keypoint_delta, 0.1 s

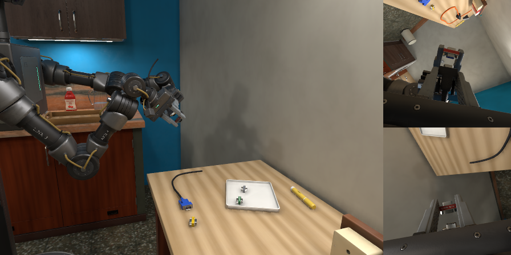R -48 211 922, 68 64 35, -69 72 3, 30. L -75 183 962, 12 16 -98, 70 -72 -3, 33. Camera 440, 0 25 97, 100 0 0

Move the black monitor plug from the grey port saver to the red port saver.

R500500499479522502521479500 L506506494477524502522477500
